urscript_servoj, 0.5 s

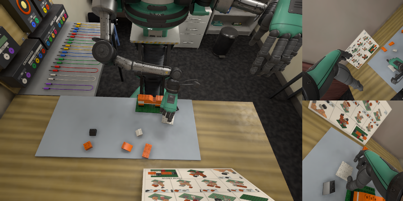R joints 57 6 -89 88 18 -89 94, 435 91 66, 1 -1 -100, 98 -18 1, 35, tips 15 13 111, 15 81 112, 6 44 74, -10 40 66, -21 39 60. L joints 80 61 -37 109 79 -99 25, 458 262 486, 0 0 -100, -97 25 0, 96, tips 15 12 123, 21 -106 124, 4 -106 125, -13 -107 122, -28 -104 102. Torso joints 345. Base. Camera 773 -18 739, -53 1 -85, -3 100 3
servoj([0.9933, 0.1096, -1.5489, 1.5332, 0.3065, -1.5518, 1.6419]) # right
rq_move(163) # right
set_thumb([0.015, 0.013, 0.111]) # right
set_index([0.015, 0.081, 0.112]) # right
set_middle([0.006, 0.044, 0.074]) # right
set_ring([-0.010, 0.040, 0.066]) # right
set_little([-0.021, 0.039, 0.060]) # right
servoj([1.4043, 1.0578, -0.6519, 1.9016, 1.3864, -1.7335, 0.4444]) # left
rq_move(0) # left
set_thumb([0.015, 0.012, 0.123]) # left
set_index([0.021, -0.106, 0.124]) # left
set_middle([0.004, -0.106, 0.125]) # left
set_ring([-0.013, -0.107, 0.122]) # left
set_little([-0.028, -0.104, 0.102]) # left
set_torso([0.345])
set_base([0.000, 0.000, 0.0000])

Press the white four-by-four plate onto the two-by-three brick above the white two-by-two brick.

servoj([0.9517, 0.0950, -1.5735, 1.4579, 0.2657, -1.4831, 1.6546]) # right
